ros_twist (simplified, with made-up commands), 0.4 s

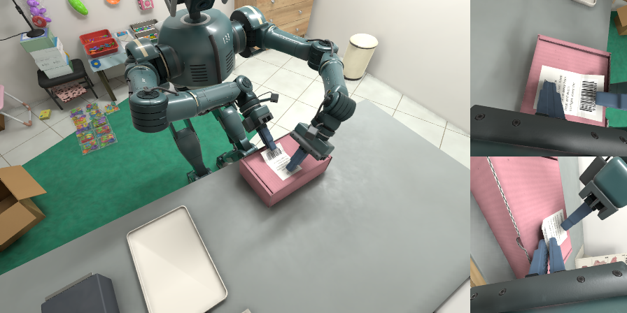R 482 -19 97, 84 -3 -55, 55 -2 84, 5. L 572 -18 93, -2 -58 -81, -100 3 0, 0. Base. Camera 807 -372 661, -51 34 -79, 57 82 -2

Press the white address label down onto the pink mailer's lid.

right_twist: {linear: {x: -0.039, y: 0.000, z: 0.022}, angular: {x: -0.01, y: 0.00, z: 0.00}}
right_gripper: {position: 0.014}
left_twist: {linear: {x: 0.000, y: 0.000, z: 0.000}, angular: {x: 0.00, y: 0.00, z: 0.00}}
left_gripper: {position: 0.000}
cmd_vel: {linear: {x: 0.000, y: 0.000}, angular: {z: 0.000}}
